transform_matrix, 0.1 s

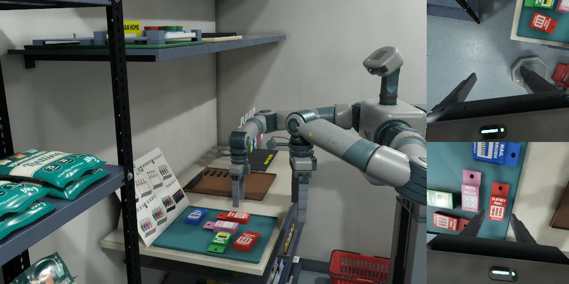R 623 8 95, 1 0 -100, -26 -97 0, 72. L 443 460 267, 0 0 -100, 0 -100 0, 128. Base. Camera 614 1624 788, 7 -96 -26, -100 -6 -2
right matrix: 0.965 -0.261 0.006 0.623 -0.261 -0.965 -0.001 0.008 0.006 0.000 -1.000 0.095; gripper: 0.072
left matrix: 1.000 0.002 -0.002 0.443 0.002 -1.000 -0.002 0.460 -0.002 0.002 -1.000 0.267; gripper: 0.128
base: 0.000 0.000 0.000

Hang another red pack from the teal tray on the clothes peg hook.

right matrix: 0.965 -0.261 0.006 0.625 -0.261 -0.965 0.000 0.009 0.006 -0.001 -1.000 0.082
left matrix: 1.000 0.002 -0.002 0.443 0.002 -1.000 0.000 0.460 -0.002 0.000 -1.000 0.267
